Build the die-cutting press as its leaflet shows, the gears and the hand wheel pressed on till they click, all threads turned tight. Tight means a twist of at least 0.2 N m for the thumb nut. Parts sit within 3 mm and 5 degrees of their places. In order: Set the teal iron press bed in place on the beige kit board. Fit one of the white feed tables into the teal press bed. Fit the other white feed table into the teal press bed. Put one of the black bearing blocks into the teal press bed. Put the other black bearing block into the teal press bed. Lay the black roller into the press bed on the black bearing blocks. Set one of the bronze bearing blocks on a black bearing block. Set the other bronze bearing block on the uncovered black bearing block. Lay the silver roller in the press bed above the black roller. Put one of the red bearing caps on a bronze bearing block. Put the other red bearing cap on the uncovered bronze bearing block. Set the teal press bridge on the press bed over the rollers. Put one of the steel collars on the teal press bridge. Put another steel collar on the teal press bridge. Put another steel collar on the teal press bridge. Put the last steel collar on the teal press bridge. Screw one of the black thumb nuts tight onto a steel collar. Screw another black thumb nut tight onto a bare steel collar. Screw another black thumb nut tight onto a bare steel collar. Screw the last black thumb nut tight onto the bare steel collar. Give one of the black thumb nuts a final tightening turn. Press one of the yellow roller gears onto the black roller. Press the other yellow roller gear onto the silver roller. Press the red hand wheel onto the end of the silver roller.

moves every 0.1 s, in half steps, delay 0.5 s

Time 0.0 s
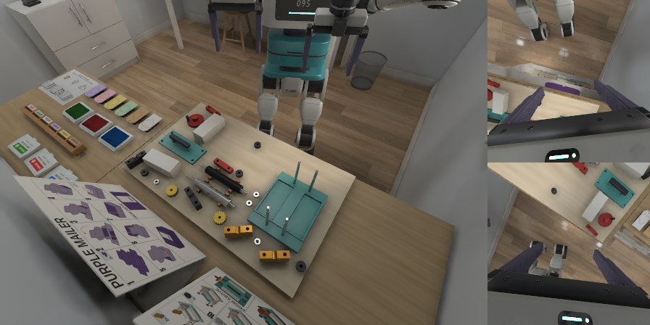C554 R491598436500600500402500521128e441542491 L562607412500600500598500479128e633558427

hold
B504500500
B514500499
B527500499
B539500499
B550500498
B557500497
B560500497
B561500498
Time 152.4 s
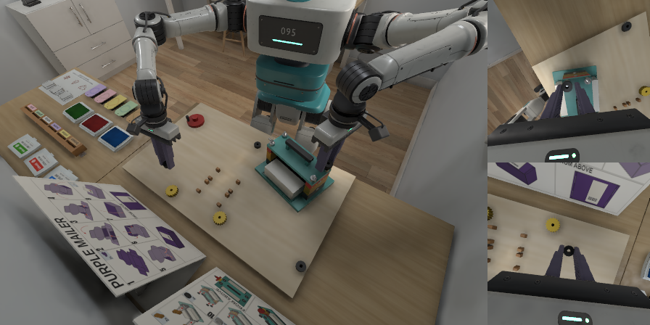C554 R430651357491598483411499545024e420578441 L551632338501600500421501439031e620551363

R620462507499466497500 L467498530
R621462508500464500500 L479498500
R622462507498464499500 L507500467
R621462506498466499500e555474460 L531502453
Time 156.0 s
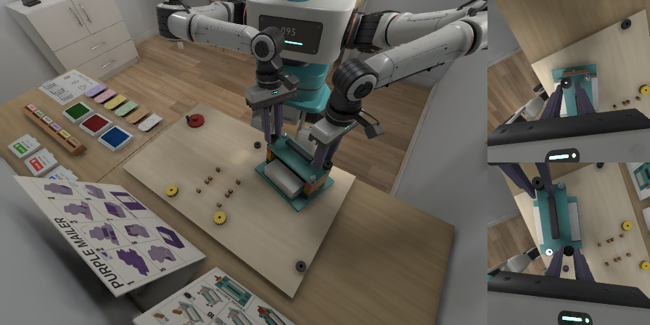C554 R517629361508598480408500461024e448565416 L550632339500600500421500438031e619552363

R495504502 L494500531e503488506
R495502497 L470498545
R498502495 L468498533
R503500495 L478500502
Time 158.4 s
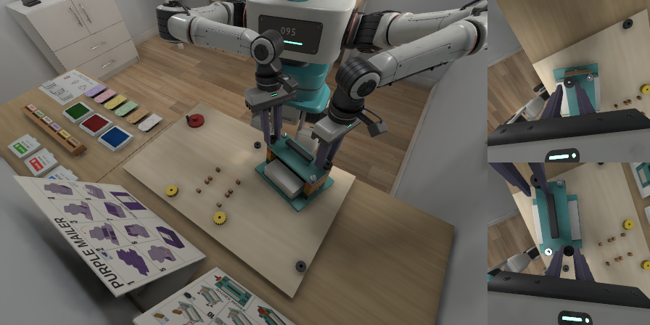C554 R516631361508598481408500461024e448565415 L551632340500600499421499439031e621552363

R499500502513552501500 L470498545
R499502502513552501500 L468500533
R499502502513550501500 L478500502
R500504500514550499500 L506500469
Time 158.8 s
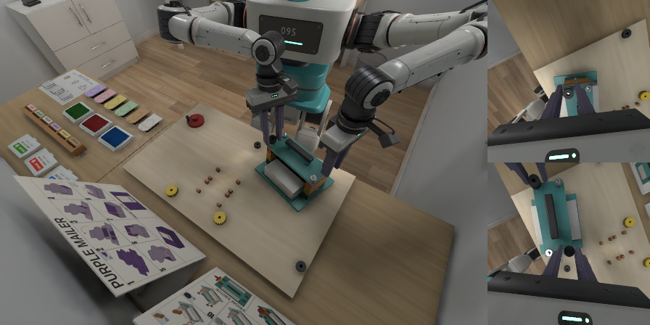C554 R516631361506598482405501468031e449565415 L555632333500600500421500438031e623553363

R499504497513546501500 L530502455
R500502484507528499500 L532500467
R502502476503510499500 L522500498
R509500508e504494500 L496500532
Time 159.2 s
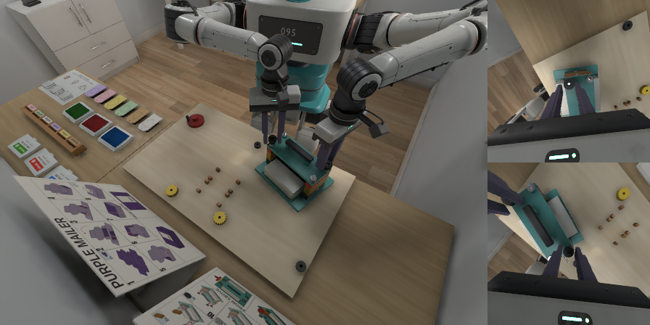C554 R516631361501600491400502506031e455564412 L551632339500600499421499438031e621552364

R520500541e491484509 L470500545
R511498543 L468500533
R491498520 L478498499
R473500478 L505500466
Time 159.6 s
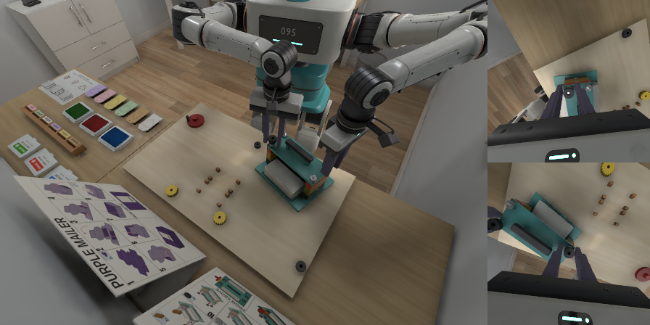C554 R516632360500600500407500537031e460565410 L555632333500600500421500438031e623554363

R475502451 L530502455e513506501
R489502455 L535502467
R509502480 L522500498
R524500523 L494500531
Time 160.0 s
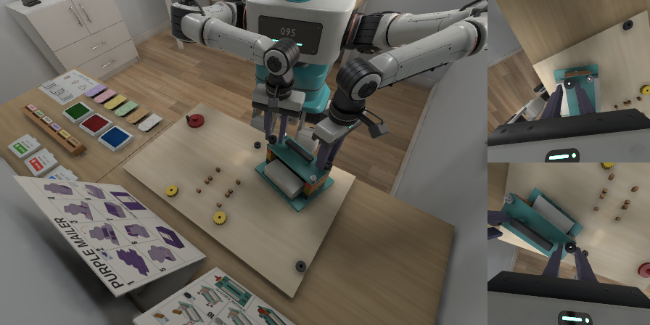C554 R518632365500600500408500538031e459563411 L551632340500600499421499438031e621552364

R523498549 L473498544
R511498545 L482500524
R489498519 L500500491503502499469
R475500479 L507500483
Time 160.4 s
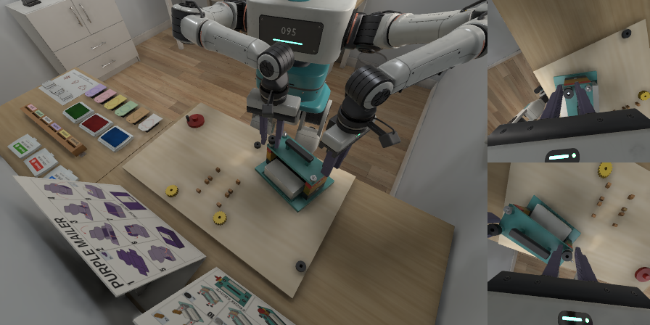C554 R515632358500600501408500538031e460564410 L555632333500600500421500438031e623553364

R473502450 L502500492500500500500
R488500456
R508500482
R525500521
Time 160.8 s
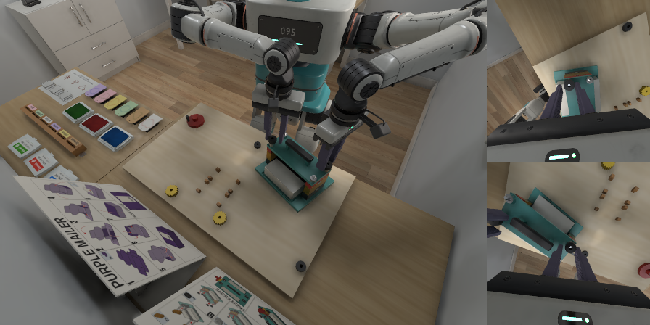C554 R518632365500600500407500538031e459563411 L552632338500600499421499438031e622552364

R524500548 L499500502500506500500
R511500543 L499500502500544500500
R490500517 L499500502500584500500
R475500479 L500500500500602500500e505514496
